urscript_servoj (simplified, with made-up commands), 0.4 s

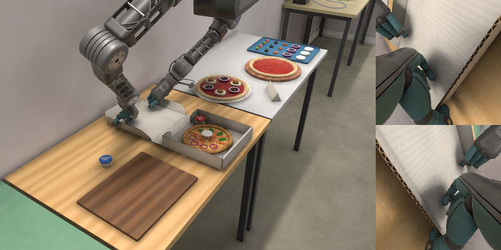R joints 13 27 -81 91 -24 -34 7, 317 13 4, 56 -13 -82, 13 99 -7, 29, tips 17 16 107, 16 76 106, 6 43 74, -10 41 66. L joints 37 57 -102 101 -9 -19 -4, 350 233 19, 60 19 -78, 12 94 32, 31, tips 18 -14 108, 16 -76 107, 6 -44 74, -10 -41 66. Torso joints 563. Base. Camera -420 1196 811, 36 -75 -55, -90 -43 0
right: servoj([0.2208, 0.4629, -1.4069, 1.5866, -0.4163, -0.5848, 0.1273])
right: rq_move(179)
right: set_thumb([0.017, 0.016, 0.107])
right: set_index([0.016, 0.076, 0.106])
right: set_middle([0.006, 0.043, 0.074])
right: set_ring([-0.010, 0.041, 0.066])
left: servoj([0.6439, 1.0020, -1.7848, 1.7635, -0.1531, -0.3289, -0.0734])
left: rq_move(172)
left: set_thumb([0.018, -0.014, 0.108])
left: set_index([0.016, -0.076, 0.107])
left: set_middle([0.006, -0.044, 0.074])
left: set_ring([-0.010, -0.041, 0.066])
set_torso([0.563])
set_base([0.000, 0.000, 0.0000])

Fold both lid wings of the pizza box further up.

right: servoj([0.2222, 0.4593, -1.4136, 1.5764, -0.4104, -0.5931, 0.1200])
right: rq_move(177)
right: set_thumb([0.015, 0.017, 0.106])
right: set_index([0.015, 0.082, 0.110])
right: set_middle([0.006, 0.044, 0.075])
right: set_ring([-0.010, 0.040, 0.066])
left: servoj([0.5729, 0.9673, -1.7103, 1.7395, -0.1985, -0.2475, -0.0185])
left: rq_move(210)
left: set_thumb([0.013, -0.018, 0.105])
left: set_index([0.016, -0.078, 0.108])
set_base([0.000, 0.000, -0.0001])
